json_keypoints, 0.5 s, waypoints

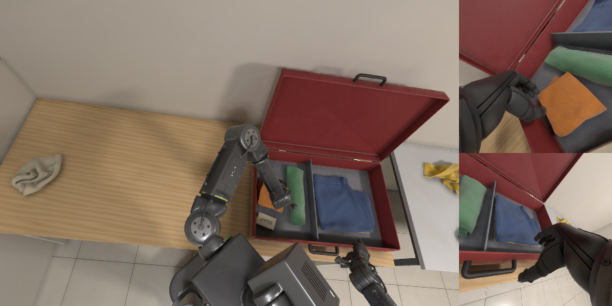R 484 -209 988, 10 2 -99, 98 16 11, 71, tips 13 -2 105, 18 81 105, 3 81 105, -11 81 102, -23 82 89. L 465 162 919, -3 3 -100, -87 -50 1, 28, tips 13 -21 104, 18 -61 105, 4 -63 105, -10 -64 102, -23 -65 92. Base. Camera -13 129 1965, 38 26 -89, 74 -66 12
{"right": {"points": [471.3, -210.8, 1107.0, 439.3, -215.8, 982.9, 528.2, -201.7, 992.4], "thumb": [12.5, -2.4, 104.9], "index": [17.7, 80.7, 105.3], "middle": [3.4, 80.8, 105.3], "ring": [-10.8, 81.4, 102.3], "little": [-23.0, 82.1, 88.8]}, "left": {"points": [467.9, 157.9, 1038.7, 443.9, 149.8, 919.0, 485.8, 173.7, 918.7], "thumb": [13.1, -21.1, 103.7], "index": [17.6, -61.0, 105.0], "middle": [3.8, -62.8, 105.0], "ring": [-10.2, -63.8, 101.8], "little": [-23.0, -65.0, 91.7]}, "base": [0.0, 0.0, 0.000]}

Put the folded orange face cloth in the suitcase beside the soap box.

{"right": {"points": [471.6, -210.5, 1106.8, 439.7, -215.7, 982.8, 528.3, -201.6, 992.2], "thumb": [12.7, -2.3, 104.9], "index": [17.7, 80.6, 104.6], "middle": [3.4, 81.5, 105.3], "ring": [-10.9, 80.7, 102.3], "little": [-23.1, 82.0, 88.9]}, "left": {"points": [541.2, 190.5, 979.1, 503.5, 202.1, 862.6, 551.3, 228.0, 862.4], "thumb": [13.1, -16.1, 104.7], "index": [17.6, -63.0, 105.0], "middle": [2.8, -62.8, 105.0], "ring": [-10.2, -63.4, 101.8], "little": [-23.0, -64.6, 91.7]}, "base": [0.0, -0.1, 0.000]}
